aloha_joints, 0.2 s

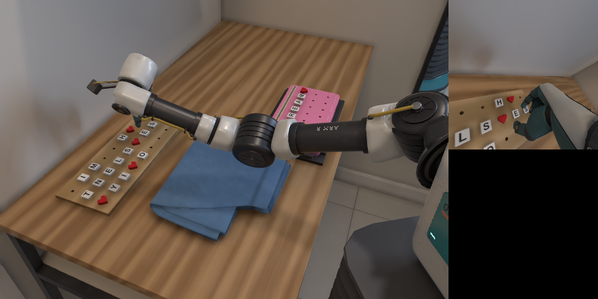R joints 61 33 52 -12 -88 53, 561 -632 97, 0 -1 -100, 18 -98 1, 18, tips 15 23 124, 15 70 125, 7 44 74, -10 40 66, -22 40 59. Torso joints 259. Base. Camera 478 248 710, -14 -75 -65, -98 19 0
[1.058, 0.585, 0.909, -0.203, -1.538, 0.931, 0.19, 0.015, 0.023, 0.124, 0.015, 0.070, 0.125, 0.007, 0.044, 0.074, -0.010, 0.040, 0.066, -0.022, 0.040, 0.059, 0.259, 0.000, 0.000, 0.000]

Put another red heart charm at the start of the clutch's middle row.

[1.054, 0.587, 0.915, -0.199, -1.540, 0.932, 0.19, 0.015, 0.023, 0.124, 0.015, 0.070, 0.125, 0.006, 0.044, 0.074, -0.010, 0.040, 0.065, -0.021, 0.040, 0.059, 0.259, 0.009, -0.001, 0.013]
